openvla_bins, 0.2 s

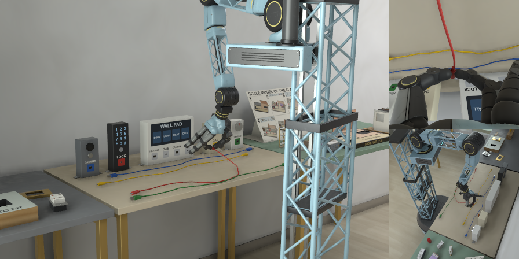R 79 87 2489, -23 83 51, -87 6 -49, 5, tips 0 -18 157, 30 126 156, 0 11 160, -30 116 164. Base. Camera 638, 1 -98 -20

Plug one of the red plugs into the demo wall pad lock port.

97 137 133 127 102 122 0 128 128 128 128 128 128 128 128 128 128 128 128 128 128 128
